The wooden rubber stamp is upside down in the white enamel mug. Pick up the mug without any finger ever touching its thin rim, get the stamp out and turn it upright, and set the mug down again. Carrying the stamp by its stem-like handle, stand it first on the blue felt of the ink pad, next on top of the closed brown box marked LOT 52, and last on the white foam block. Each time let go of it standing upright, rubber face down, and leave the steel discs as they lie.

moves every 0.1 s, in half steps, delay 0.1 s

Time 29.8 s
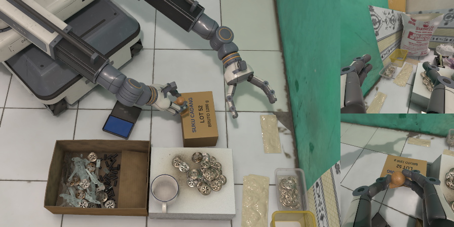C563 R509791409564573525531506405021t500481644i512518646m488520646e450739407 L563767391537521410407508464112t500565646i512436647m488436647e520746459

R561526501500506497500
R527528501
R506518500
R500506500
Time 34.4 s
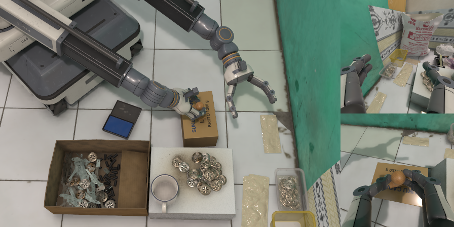C563 R523800409562575521525506403021t500481645i512519646m488519646e464747408 L563767391537521409407508464112t500565646i512436647m488436647e520746459

R470440465500520500500
R453454442500534500500
R441472427500546500500
R435486418499552499500
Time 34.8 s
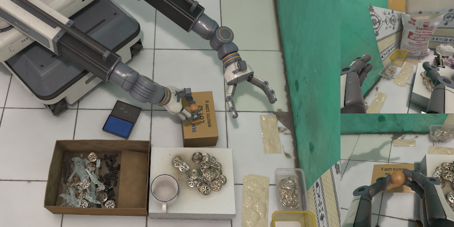C563 R515789399565575509507506400021t500481645i512519646m488519646e457737407 L563767391537521409407508464112t500565646i512436647m488436647e520746459

R432494415499554499500
R432498415500552500500
R436500419500550500500
R441500421500544500500
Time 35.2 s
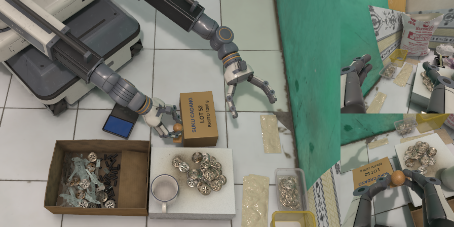C563 R501788380564575484469507405021t500481645i512519646m488519646e443736405 L563767391537521409407508464112t500565646i512436647m488436647e520746459

R446502429500532500500
R455506441499518501500
R470512462497508500500
R486516480
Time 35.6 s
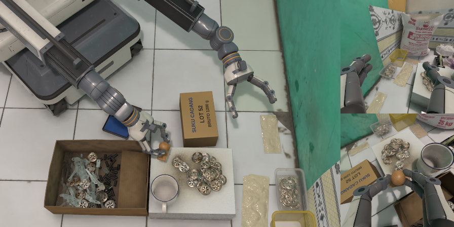C563 R490790366559575472450507413021t500481645i512519646m488519646e436737400 L563767391537521409407508464112t500565646i512436647m488436647e520746459

R493510493
R497502497
R500498500
hold
hold
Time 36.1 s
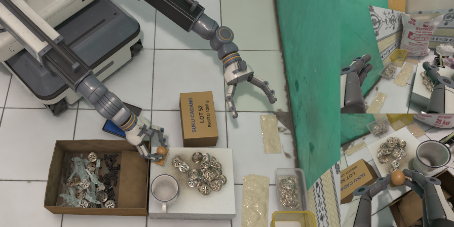C563 R489792364560575471450506414021t500481645i512519646m488519646e435739399 L563767391537521409407508464112t500565646i512436647m488436647e520746459

hold
R500510503501502501500
R499522504
R499532504501502501500
R499534504501502501500
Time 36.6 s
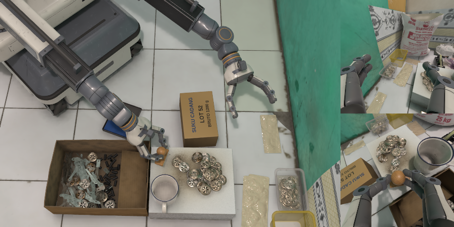C563 R489795365559576471449506414021t500481645i512519646m488519646e435741399 L563767391537521409407508464112t500565646i512436647m488436647e520746459

R500528503
R500514500
R499506501
Rt500516494i500487496m500487496
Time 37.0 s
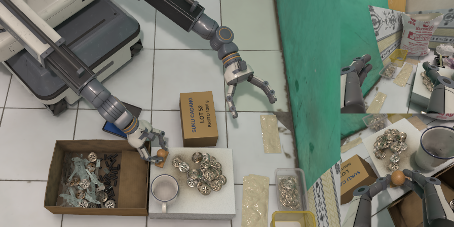C563 R489801365558576471448507415021t500481645i512519646m488519646e436746399 L563767391537521409407508464112t500565646i512436647m488436647e520746459

Rt500506498i500495499m500496499
R500500500t500499500i500501500m500501500
Rt500498500i500502500m500502500
Rt500497500i500503500m500503500
Rt500496500i500504500m500504500
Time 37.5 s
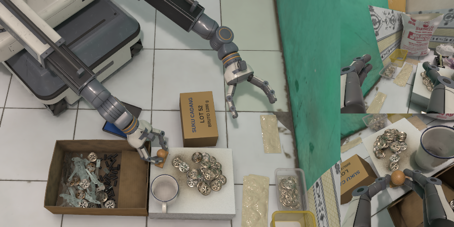C563 R489801365558576471448507415026t500479645i512521647m488521646e436746399 L563767391537521409407508464112t500565646i512436647m488436647e520746459

Rt500487500i500513500m500512500
hold
Ri500509500m500509500
Rt500496500
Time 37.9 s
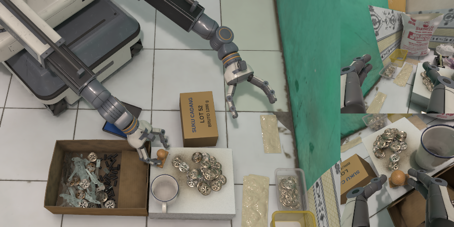C563 R489802365558576471448507415047t500467645i512532647m488531647e436746399 L563767391537521409407508464112t500565646i512436647m488436647e520746459

hold
hold
R496488501
R490476504
R484458507
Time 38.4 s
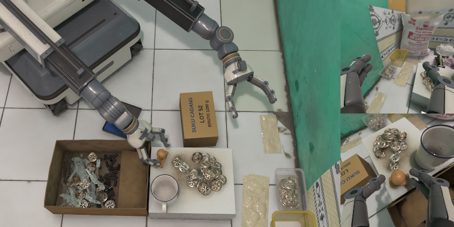C563 R489801365558576471448507415052t500465645i512534647m488534646e435746399 L563767391537521409407508464112t500565646i512436647m488436647e520746459

R480438511t500495500i500504500m500505500
R476412513t500487500i500513500m500513500
R475396511t500484500i500516500m500516500
R477398511m500513500
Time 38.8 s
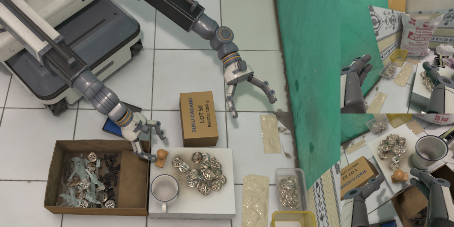C563 R484788368558576471448507415060t500461645i512538647m488538647e431735402 L563767391537521409407508464112t500565646i512436647m488436647e520746459

R482410510
R486434506
R492458503
R496480501
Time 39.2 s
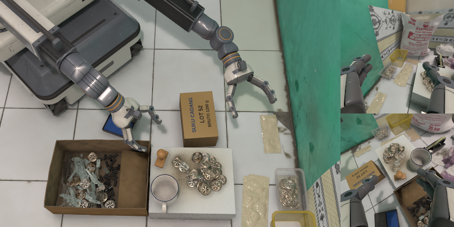C563 R480770370558576471448507415084t500449645i512550647m488550647e427720405 L563767391537520409407508464112t500565646i512436647m488436647e520746459

hold
hold
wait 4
R500498503
hold
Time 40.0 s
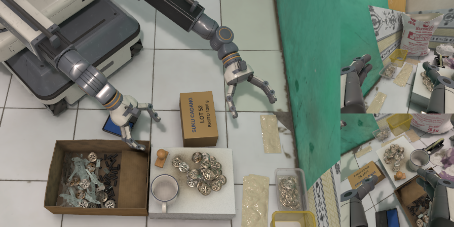C563 R480768370558576471448507415084t500449645i512550647m488550647e426719405 L563767391537521409407508464112t500565646i512436647m488436647e520746459

R500498500
hold
hold
hold
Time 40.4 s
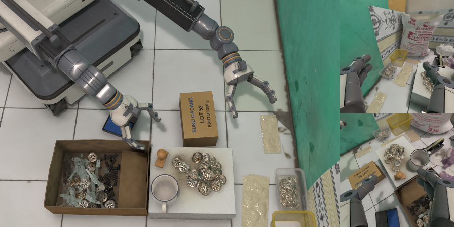C563 R480768370558576471448507415084t500449645i512550647m488550647e426719405 L563767391537521409407508464112t500565646i512436647m488436647e520746459

hold
hold
hold
hold
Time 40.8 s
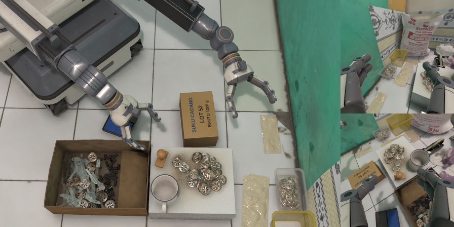C563 R480768370558576471448507415084t500449645i512550647m488550647e426719405 L563767391537521409407508464112t500565646i512436647m488436647e520746459

done
